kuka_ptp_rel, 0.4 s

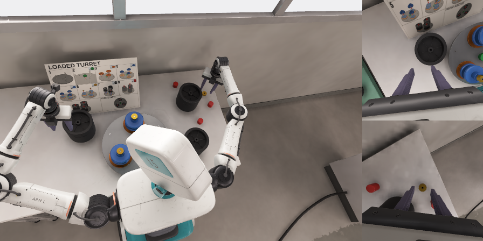R joints 94 39 -97 36 -85 90 -147, 602 -454 57, 0 0 -100, -59 -81 0, 54. L joints 122 61 -103 98 107 -103 25, 438 346 203, 1 0 -100, -20 -98 -1, 57. Torso joints 329. Base. Camera -26 146 1196, 35 -30 -89, -28 -94 20

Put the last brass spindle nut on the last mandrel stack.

R: PTP_REL {A1 -0.21, A2 -0.06, A3 -0.02, A4 -0.06, A5 0.03, A6 -0.21, A7 0.01}
L: PTP_REL {A1 -0.01, A2 -0.05, A3 0.00, A4 -0.04, A5 0.00, A6 0.00, A7 0.01}
